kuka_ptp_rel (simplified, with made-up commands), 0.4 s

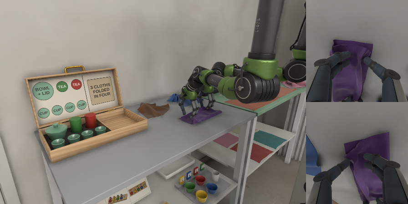R joints -24 -2 94 -21 -57 -146, 492 -77 885, 1 -1 -100, -100 7 -1, 32, tips 0 -25 145, 12 24 146, -12 24 146. L joints -22 -7 99 -21 -57 -146, 466 100 885, 0 0 -100, 99 10 0, 31, tips 0 25 145, 12 -24 146, -12 -24 147. Torso joints 768. Base. Camera -204 841 1290, 76 -57 -32, -60 -80 -1

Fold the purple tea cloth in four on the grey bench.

R: PTP_REL {A1 0.23, A2 -0.08, A3 2.86, A4 0.76, A5 -2.79, A6 -1.19}
R: GRIP(31.5)
L: PTP_REL {A1 0.23, A2 -0.15, A3 2.95, A4 0.73, A5 -2.54, A6 -1.39}
L: GRIP(31.3)
